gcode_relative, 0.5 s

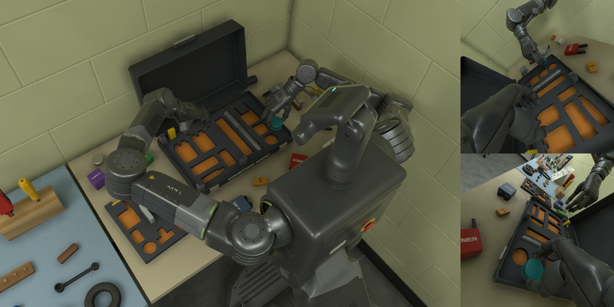R 423 -222 76, 1 -1 -100, 21 98 -1, 39, tips 16 18 124, 24 72 125, 6 72 125, -10 42 56, -22 42 51. L 504 60 148, 0 1 -100, 0 100 1, 44, tips 15 -17 125, 24 -76 125, 6 -76 125, -10 -40 66, -22 -40 59. Base. Camera -266 476 1268, 46 -33 -82, -58 -81 0

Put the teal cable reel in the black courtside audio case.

T1 G91 G1 X-19.2 Y27.5 Z-10.9 A0.1 B0.2 C9.3 S23.6
T2 G91 G1 X0.1 Y0.5 Z-0.1 A0.0 B0.0 C0.0 S43.6
